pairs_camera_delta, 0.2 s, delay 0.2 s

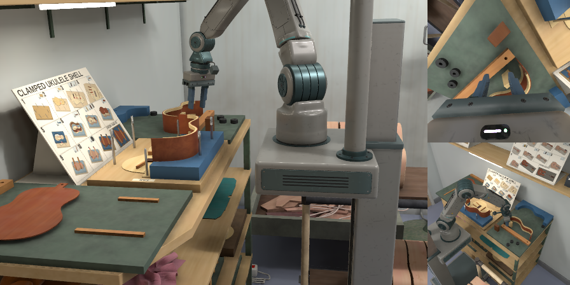R -61 -134 1720, -10 94 32, -76 14 -63, 42. Base. Camera 1346, -4 -96 -28

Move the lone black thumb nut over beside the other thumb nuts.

position x=-40 y=-19 z=+54 rotation rx=-3.0 ry=+27.6 rz=+14.9 | base forward=+0 left=+0 turn_left=+0.0
